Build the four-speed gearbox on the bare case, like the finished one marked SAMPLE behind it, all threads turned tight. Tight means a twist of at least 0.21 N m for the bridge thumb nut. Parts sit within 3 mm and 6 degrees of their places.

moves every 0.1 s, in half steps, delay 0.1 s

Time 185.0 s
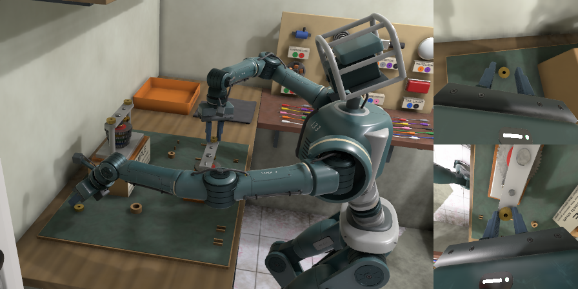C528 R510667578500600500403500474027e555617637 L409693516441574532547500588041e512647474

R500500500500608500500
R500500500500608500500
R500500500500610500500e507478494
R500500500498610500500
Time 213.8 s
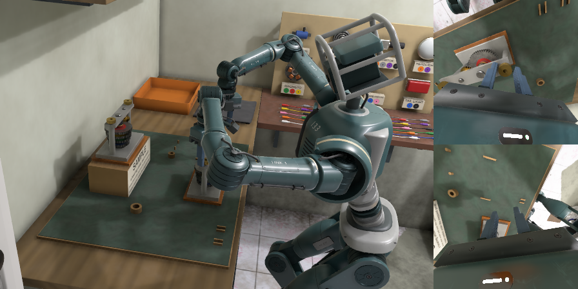C528 R519670608500600500595500531034e577603653 L504667539500600500442500418035e515629466

L500500500500388500500
L500500500500390500500
L500500500500390500500e504484499
L500500500500390500500
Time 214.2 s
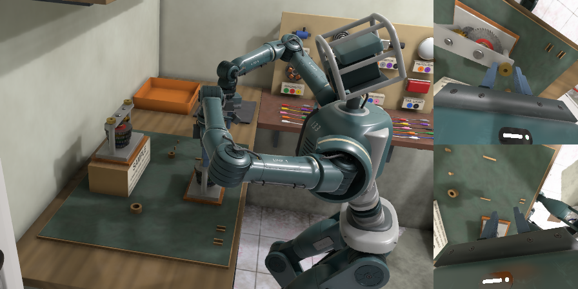C528 R519670608500600500595500531034e577603653 L504667538500600500518500402035e516626466

L500500500500390500500
L500500500502390500500
L500500500502390500500e505484497
L500500500500390500500
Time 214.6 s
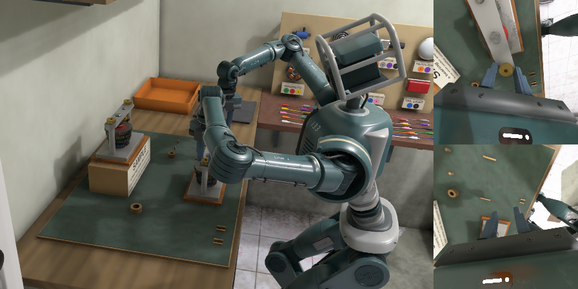C528 R519670608500600500595500531034e577603653 L504667539500600500582500443035e516624465

L500500500500392500500
L500500500500390500500
L500500498500390500500
L500500500500392500500e506482499
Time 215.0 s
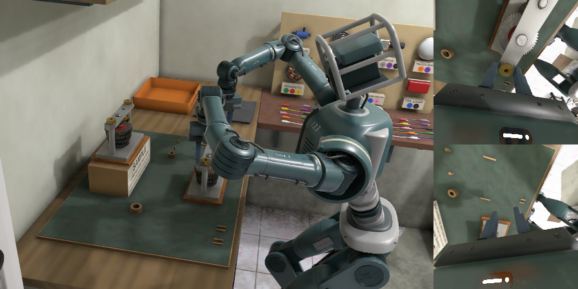C528 R519670608500600500595500531034e577603653 L504667538500600500598500518035e517621465

L500500500500390502500
L500500500500390502500
L500500500500390500500
L500500500500390500500
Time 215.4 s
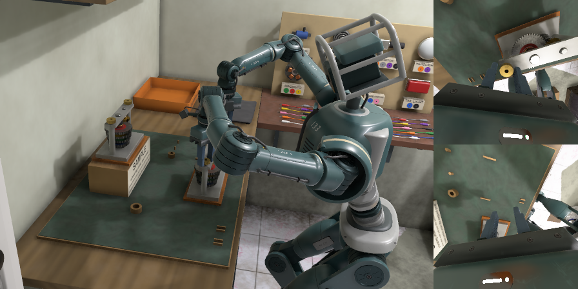C528 R519670608500600500595500531034e577603653 L504667538500600500564500577035e518617465

L500500500500390500500e506480501
L500498500500390500500
L500500500500390500500
L500500500500390500500
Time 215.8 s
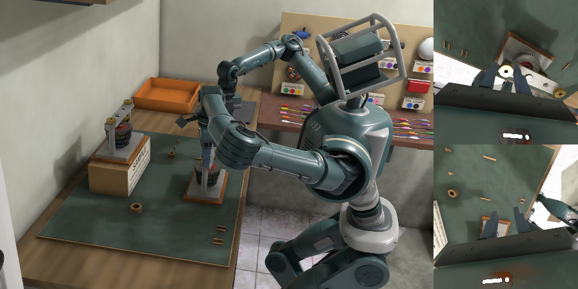C528 R519670608500600500595500531034e577603653 L504667539500600500481500598035e520614465

L500500500500390500500e509478502
L500500500500390500500
L500500500500390500500
L500500500500398502500
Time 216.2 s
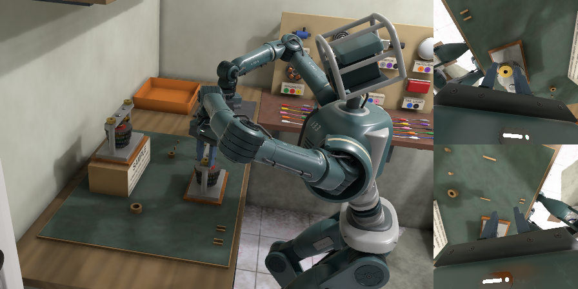C528 R519670608500600500595500531034e577603653 L504667539500600500417500556035e521610466

L500500500500434502500
L500500500500474500500
L500500500
hold
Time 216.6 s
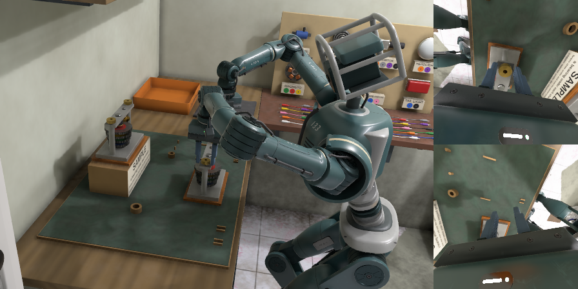C528 R519670608500600500595500531034e577603653 L504667539500600500402500520035e522608466

L500500500500508500489
L500500500500544500500
L500500500500584500500
L500500500500606500500e495516495
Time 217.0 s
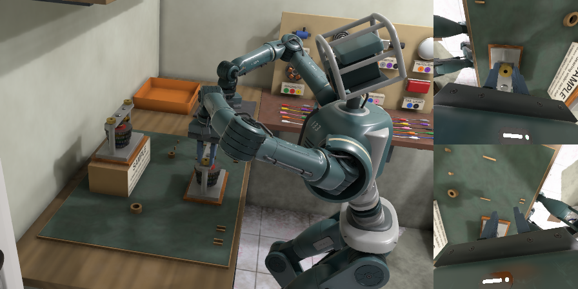C528 R519670608500600500595500531034e577603653 L504667539500600500408500539027e522609466

L500500500500610500500
L500500500500610500500
L500500500500610500500
L500500500500610500500
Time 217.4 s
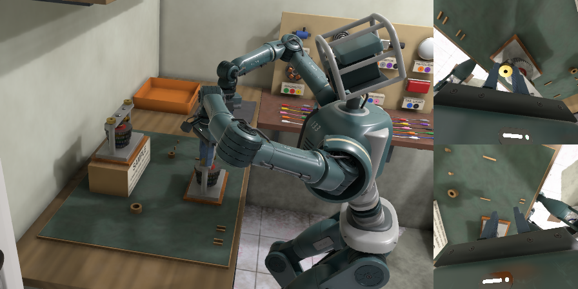C528 R519670608500600500595500531034e577603653 L504667539500600500463500593027e520613465

L500500498500610500500e496512499
L502500498498610500500
L502500498498608500500
L502500498500610498500
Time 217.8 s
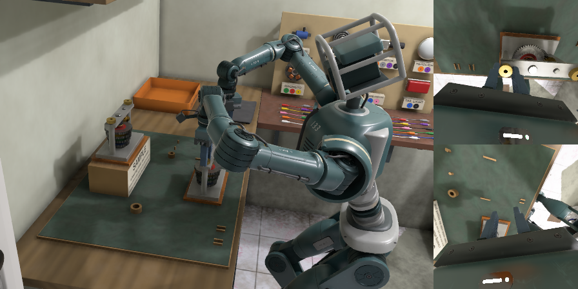C528 R519670608500600500595500531034e577603653 L504667539499600500540500592027e519616465

L502500498500610498500
L500500498498610500500
L499500496498610500500e498510498
L499500496498610500500
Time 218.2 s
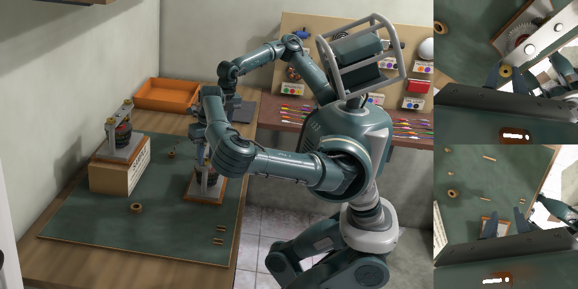C528 R519670608500600500595500531034e577603653 L504667539500600500593500537027e518620465

L499500496500610500500
L499500496500610500500
L499502496498610500500e498510498
L499502496498608500500
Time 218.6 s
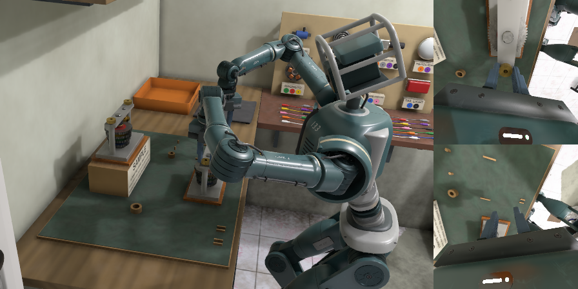C528 R519670608500600500595500531034e577603653 L504667539500600501595500469027e517623465

L497502497498608500500
L497502497498610500500
L497502497498610500500
L498502498498610500500e498506500
